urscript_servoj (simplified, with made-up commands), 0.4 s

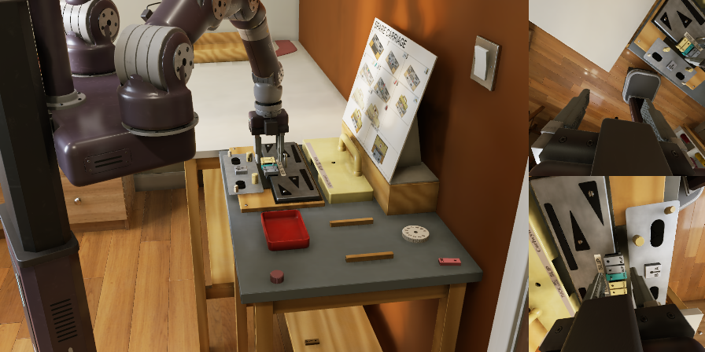R joints -36 65 18 64 0 33 147, 452 98 65, 0 0 -100, -94 35 0, 46. L joints 32 8 28 110 0 34 -32, 334 362 279, 0 0 -100, 0 -100 0, 94. Torso joints 822. Base. Camera -260 -1066 688, 46 77 -45, 85 -52 -1
right: servoj([-0.6321, 1.1371, 0.3115, 1.1159, -0.0020, 0.5706, 2.5648])
right: rq_move(129)
left: servoj([0.5596, 0.1400, 0.4916, 1.9259, 0.0003, 0.5850, -0.5598])
left: rq_move(0)
set_torso([0.822])
set_base([0.000, 0.000, 0.0000])

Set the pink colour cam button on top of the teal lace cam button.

right: servoj([-0.5712, 0.8505, 0.5156, 1.4836, -0.0072, 0.2891, 2.0689])
set_base([0.000, 0.000, -0.0001])
